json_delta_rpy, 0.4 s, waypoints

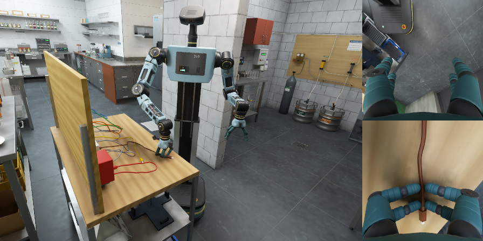R 415 -119 843, -1 -2 -100, -90 44 0, 6, tips 19 -11 109, 19 11 109, -19 12 109, -19 -11 109. L 272 340 952, 0 0 -100, 0 100 0, 112, tips 19 66 131, 19 -66 131, -19 -66 131, -19 66 131. Base. Camera 1453 27 1540, -92 -5 -39, -7 100 5

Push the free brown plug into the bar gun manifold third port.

{"right": {"position": {"x": 0.1, "y": -0.2, "z": -0.1}, "grip": 0.00, "thumb": {"thumb_x": 0.0, "thumb_y": 7.2, "thumb_z": -0.3}, "index": {"index_x": 0.0, "index_y": -7.7, "index_z": -0.4}, "middle": {"middle_x": 0.0, "middle_y": 0.2, "middle_z": 0.1}, "ring": {"ring_x": 0.0, "ring_y": -0.2, "ring_z": 0.2}}, "left": {"position": {"x": 0.1, "y": -0.1, "z": 0.0}, "thumb": {"thumb_x": 0.0, "thumb_y": 0.1, "thumb_z": 0.0}, "ring": {"ring_x": 0.0, "ring_y": 0.1, "ring_z": -0.1}}, "base": {"forward": -0.1, "left": -0.1, "turn_left": 0.0}}
